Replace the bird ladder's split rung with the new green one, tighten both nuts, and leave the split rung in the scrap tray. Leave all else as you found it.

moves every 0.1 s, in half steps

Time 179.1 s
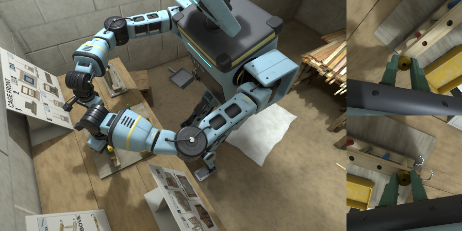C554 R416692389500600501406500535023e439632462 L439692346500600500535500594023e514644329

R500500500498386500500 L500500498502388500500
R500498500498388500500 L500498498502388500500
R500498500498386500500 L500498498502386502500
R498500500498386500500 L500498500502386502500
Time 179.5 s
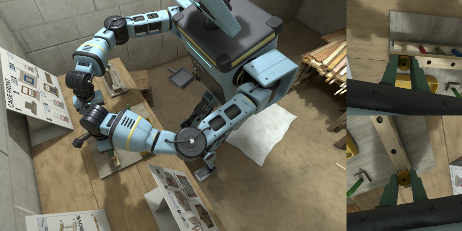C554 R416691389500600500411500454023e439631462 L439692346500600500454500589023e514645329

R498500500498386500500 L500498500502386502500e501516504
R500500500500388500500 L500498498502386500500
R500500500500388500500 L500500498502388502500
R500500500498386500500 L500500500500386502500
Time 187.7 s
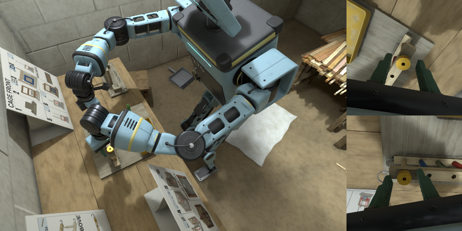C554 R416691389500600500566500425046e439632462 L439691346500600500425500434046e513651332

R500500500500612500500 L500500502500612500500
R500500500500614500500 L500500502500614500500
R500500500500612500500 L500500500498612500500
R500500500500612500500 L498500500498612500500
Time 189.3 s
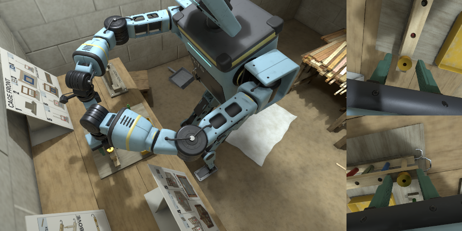C554 R416691389500600500455500589046e439631462 L439691346500600500589500545046e514642328

R500500500500614500500e500492500 L500500500498614500500
R500500500500614500500 L500500500500616500500
R500498500500614500500 L500500500500614500500
R500500500500616498500 L500500500498614500500
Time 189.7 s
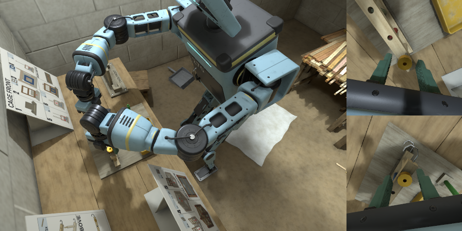C554 R416691389500600500538500593046e439630462 L439691346500600500593500462046e514640328

R500500500500614498500 L500500500498614500500
R500500500500614500500 L500500500498614500500
R500500500502612500460 L500500500500612500460
R500500500500584500460 L500500500500584500460
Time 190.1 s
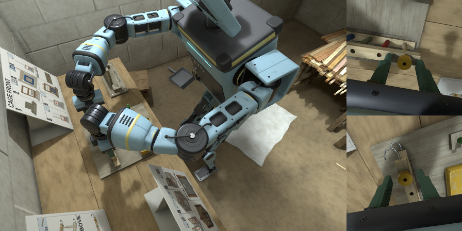C554 R416691389500600500594500533045e439630462 L439691346500600500533500406038e514639327

R500500500500548500460 L500500500500548500462
R500500500500520500469 L500500500498520500500
hold
hold
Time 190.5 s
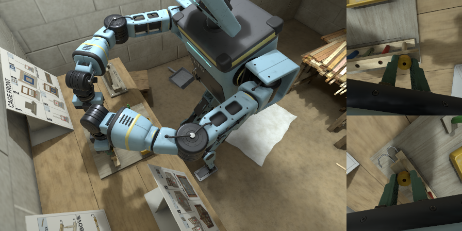C554 R416691389500600500599500511023e439630462 L439691346499600500511500401023e514639327

hold
hold
R500500500500454500500 L500500500500454498500
R498498500500408500500 L500500498502410500500
R498498500500394500500 L500500498502394500500
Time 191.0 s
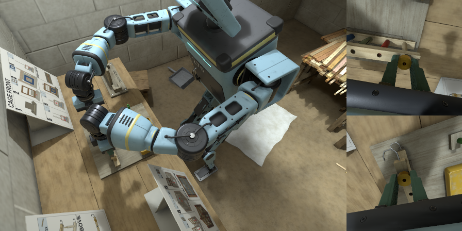C554 R416691389500600500585500552023e439630462 L439691346500600500551500414023e514639328

R500500500500392500500 L500500500502392500500
R500500500500390500500 L500500500502390500500
R500500500498392500500 L500500500502390500500e500512502
R500500500498390500500 L500500500502390502500
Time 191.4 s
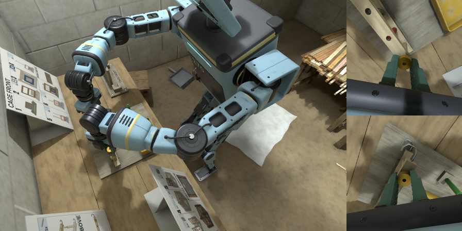C554 R416691389501600500521500598023e439631462 L439691346501600499598499479023e514640328

R500500500498390502500 L500500500502392502500
R500498500498392502500e498494500 L500500500502392502500
R500500500500392500500 L500500500502392502500
R500498500500392500500 L500498500502392502500
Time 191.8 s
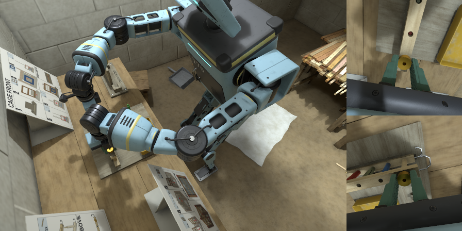C554 R416691389501600500444500583023e439631462 L439691346501600500583500556023e514642328

R500500500498390500500 L498498500502390502500
R500500500498390500500 L498500500500390502500
R500500500498392500500 L498500500500390502500
R500498498498392502500 L500498498500392502500
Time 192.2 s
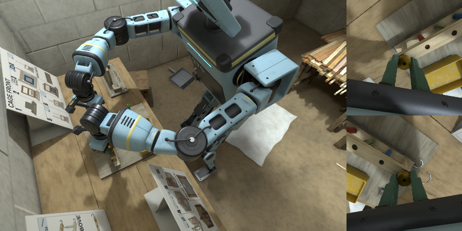C554 R416691389501600500401500516023e439632462 L440691346501600500515500599023e514643329

R500498498498390500500 L498498498502392502500
R500500500498390500500 L498498498502390502500
R500500500498392500500 L498498500500390502500
R500500500500392500500 L500500500500392500500
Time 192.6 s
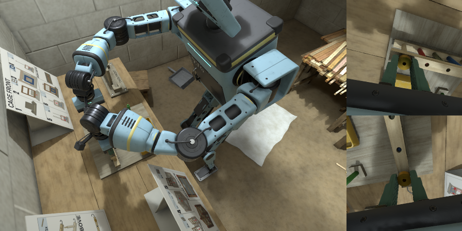C554 R416691389500600500421500439023e439632462 L439691346499600500439500579023e514645329

R500500500500390500500 L500500500502392500500
R500500500500392500500 L500500500502392500500e498516509
R500498502500400500500 L500500500502398498500
R500494502500436500500 L500496500500436500500
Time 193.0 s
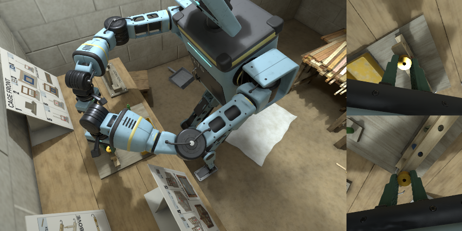C554 R416691389500600500484500401023e439632462 L439691346500600501401500515023e514648330

R500492500 L502492500
R500482500 L502482500500498500500
R500480500500500500500 L500480500
R500486500 L500486500500500500500
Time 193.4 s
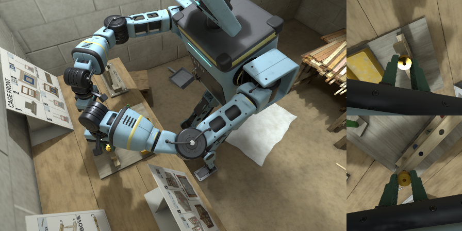C554 R416687389500600500488500401023e439631463 L439688346500600500401500512023e513647330

hold
hold
hold
R511496504500492500500 L503498505500530500500
R520492508500482500500 L508496509498562500500
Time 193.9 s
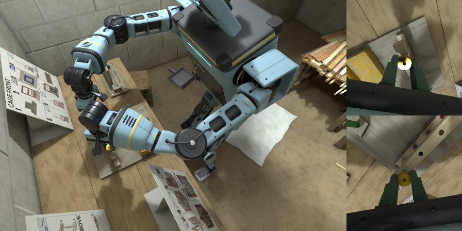C554 R417687389500600500491500400023e439630463 L440687346500600500402500520023e514646330

R529488510500474500500 L512494510498584500500
R535488511500468500500 L515492511500598500500
R537496513500466500500e494490520 L515492511500606500500
R535506513500466500500 L515494513500608500500
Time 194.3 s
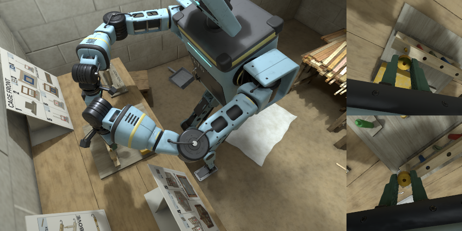C554 R424685391500600500513500401023e437629468 L442686349500600500439500579023e515644327

R529520510500470500500 L515494513498608500500
R524530509500474498500 L517494513498608500500
R520534508500478498500 L515496511500608498500
R518534507500480500500 L515500511500610498500
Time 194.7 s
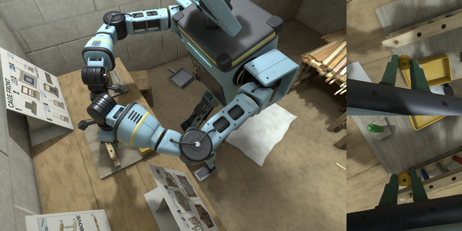C554 R430691394500600500533500406023e436631471 L446685351500600500515500599023e517643325

R518536507500482500500 L515508511500610500500
R515536505500482500500 L515512511500608500500
R515538505500484500500 L513520512498608500500
R511538504500488500500 L513524512500608500500
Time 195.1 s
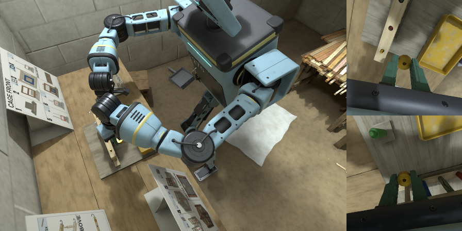C554 R433699395500600500545500411023e436635472 L448687354500600500582500557023e518643323

R507538503500492500500 L514528509500610500500
R504538501500496500500 L512530510500610500500
R502536500 L512530510500610500500
R500536500 L513530512500608500500
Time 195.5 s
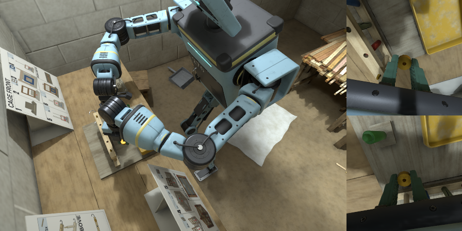C554 R434707395500600500549500413023e437639472 L451694356500600500598500479023e520644322

R500536500 L512534510498608500500
R500536500 L510540510498602500500
R500532500 L509556506500580500500
R500524500 L505572505500554500500
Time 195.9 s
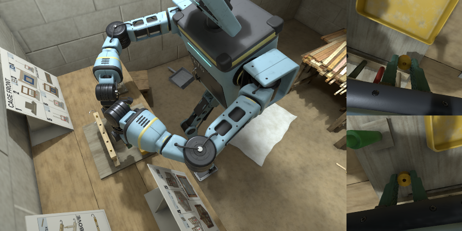C554 R434714395500600500549500413023e437643471 L454703358500600500559500419023e521647321

R500518500 L502576502500526500500
R500514500 L500568502
R500510500 L500548500
R500508500500498500519 L500528500500500502519
